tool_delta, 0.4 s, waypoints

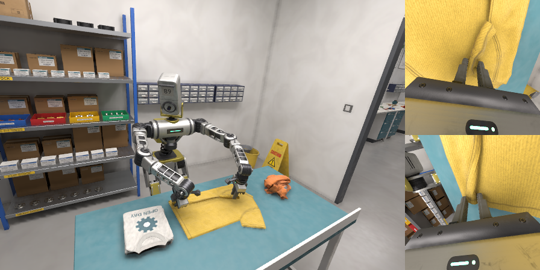R -90 724 892, -28 82 50, 40 57 -72, 22. L 244 720 983, -13 97 22, -15 -24 96, 22. Base. Camera 1555, 3 34 94, 100 -8 0

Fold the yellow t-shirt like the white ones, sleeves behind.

R500532477466500500503 L500468492522493500503 B500500500
